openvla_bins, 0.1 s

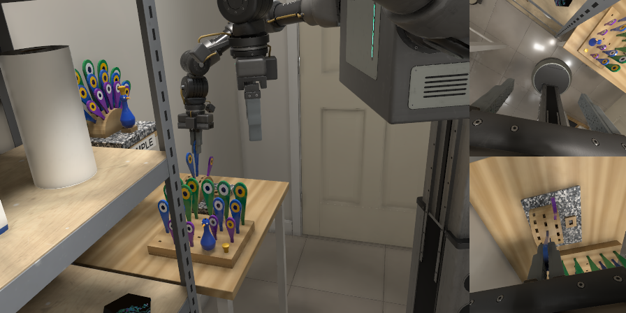R -128 -23 1366, 1 98 21, 94 6 -34, 5. L 34 -61 729, 8 92 38, -1 -38 93, 110. Base. Camera 663, -8 -92 -38

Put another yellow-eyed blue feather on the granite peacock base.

128 130 129 127 128 128 1 128 128 128 128 128 128 255 128 128 128
